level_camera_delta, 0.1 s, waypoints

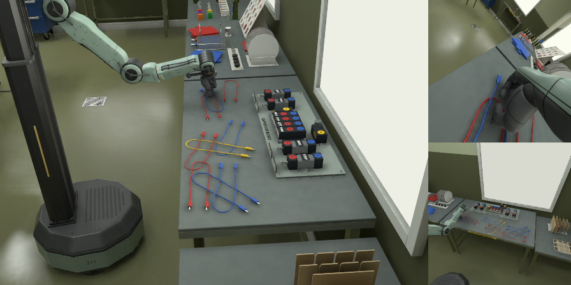R -59 907 2008, 15 99 2, -11 0 99, 8, tips 22 36 129, 24 74 130, 8 53 89, -14 49 80. Base. Camera 906, -2 51 86, 100 4 0

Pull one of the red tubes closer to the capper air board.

R500503499500500500495t500504500i500494501m500500500r500500500 B500500500
